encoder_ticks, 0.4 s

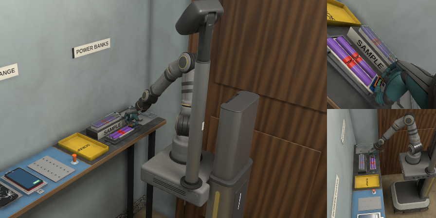R joints 67 19 49 131 10 1 -34, 449 -96 35, 1 0 -100, 100 0 1, 14, tips 14 21 91, 15 57 92, 6 37 55. Torso joints 547. Base. Camera -626 1266 953, 49 -76 -43, -83 -56 5
2813,2267,2601,3539,2159,2060,1657,14,14,21,91,15,57,92,6,37,55,547,0,0,2048

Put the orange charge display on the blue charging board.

2800,2288,2587,3542,2153,2034,1651,0,14,23,90,14,52,90,6,38,55,547,0,0,2048
